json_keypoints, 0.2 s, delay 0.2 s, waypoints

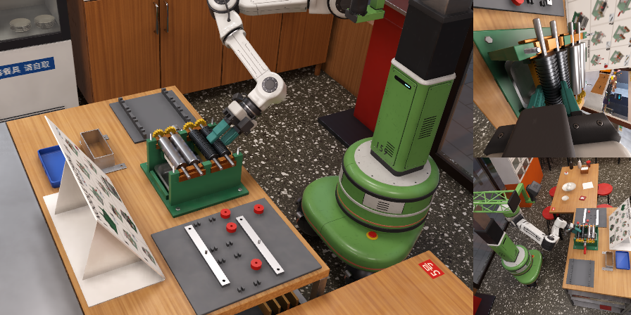R 817 133 943, 77 1 -64, 64 1 77, 34. Base. Camera 1450 1350 1953, -40 -68 -61, -89 46 6
{"arm": {"points": [725.3, 132.4, 1019.8, 799.9, 133.2, 922.0, 834.6, 133.8, 963.5]}, "base": [0.0, 0.0, 0.000]}

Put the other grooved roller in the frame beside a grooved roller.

{"arm": {"points": [724.7, 131.1, 1017.3, 797.4, 132.5, 917.2, 836.0, 132.9, 963.3]}, "base": [-0.2, -0.1, 0.000]}
